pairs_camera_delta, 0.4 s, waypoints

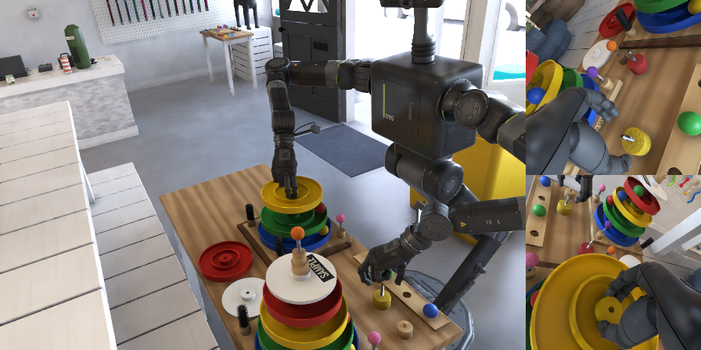R 92 49 1287, 10 87 48, -8 49 -87, 30, tips 15 23 124, 24 68 125, 6 69 125, -10 43 56, -22 42 51. L 307 267 1031, 10 87 48, 98 0 -20, 56, tips 14 -11 124, 24 -82 125, 7 -83 125, -10 -40 66, -22 -39 60. Base. Camera 845, -10 -87 -48

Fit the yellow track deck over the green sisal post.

R: position x=+1 y=+9 z=+5 grip=-14 thumb thumb_x=+2 thumb_y=+21 thumb_z=-6 index index_x=-1 index_y=-10 index_z=-2 middle middle_x=+0 middle_y=-12 middle_z=-4 ring ring_x=+0 ring_y=+0 ring_z=+0 little little_x=+0 little_y=+0 little_z=+0 | L: position x=+0 y=+0 z=+0 rotation rx=+0.2 ry=+0.4 rz=+0.4 grip=+1 thumb thumb_x=+0 thumb_y=+0 thumb_z=+0 index index_x=+0 index_y=+0 index_z=+0 middle middle_x=+0 middle_y=+0 middle_z=+0 ring ring_x=+0 ring_y=+0 ring_z=+0 little little_x=+0 little_y=+0 little_z=+0 | base forward=+1 left=+0 turn_left=+0.0
